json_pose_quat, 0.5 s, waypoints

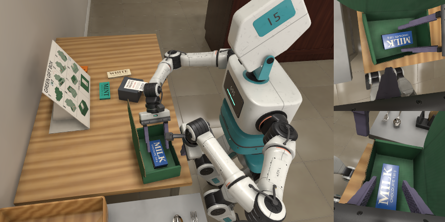R 456 55 59, -5 54 -84, 99 14 3, 74. L 360 144 130, 3 -34 -94, 9 -94 34, 0. Base. Camera 552 771 1018, -12 -69 -71, -99 14 4
{"right": {"position": [0.456, 0.055, 0.059], "rotation": [0.204, -0.626, -0.727, -0.198], "gripper": 0.074}, "left": {"position": [0.360, 0.144, 0.130], "rotation": [0.172, 0.984, 0.047, 0.007], "gripper": 0.000}, "base": [0.000, 0.000, 0.000]}

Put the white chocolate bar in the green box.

{"right": {"position": [0.471, -0.040, 0.122], "rotation": [0.182, -0.707, -0.648, -0.220]}, "left": {"rotation": [0.173, 0.984, 0.046, 0.010]}}
